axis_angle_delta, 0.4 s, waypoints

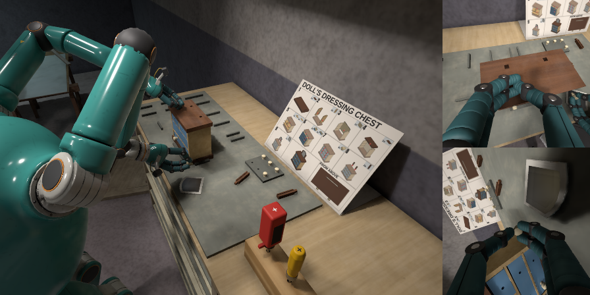R 442 -200 81, 72 -45 -53, -30 48 -83, 3, tips 0 -11 145, 12 10 146, -12 8 146. L 578 -57 198, 52 -50 -69, -69 -72 0, 0, tips 0 4 144, 12 -1 145, -12 0 145. Base. Camera -87 -716 689, 66 46 -60, 57 -82 0

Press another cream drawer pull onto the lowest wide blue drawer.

right position: -1.5 3.3 -0.4; rotation: -0.85 0.25 0.46 34.2; gripper: 0.0; thumb: 0.0 0.8 -0.3; index: 0.0 -0.7 -0.3; middle: 0.0 -0.4 -0.2
left position: 0.1 -0.1 -0.1; gripper: 0.0; thumb: 0.0 -1.4 -0.8; index: 0.0 1.1 -0.6; middle: 0.0 1.1 -0.6
base: 0.0 0.0 0.0
